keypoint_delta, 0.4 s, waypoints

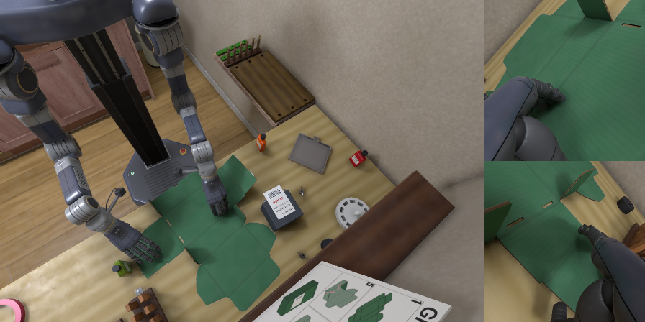R -312 941 118, 1 100 0, 84 -1 -55, 96, tips 17 21 106, 27 143 96, 4 153 102, -18 145 98, -38 123 85. L -49 939 258, 2 100 -3, -37 3 93, 96, tips 14 14 122, 21 -101 126, 3 -108 123, -12 -104 122, -28 -102 104. Base. Camera 953, 7 90 42, 100 -7 0

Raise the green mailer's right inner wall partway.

R504514498500500500500500500t499500500i500500501m500500501 L498526502500496501493504514t501488503i501500500m501507502r500500500l500498500 B500500500
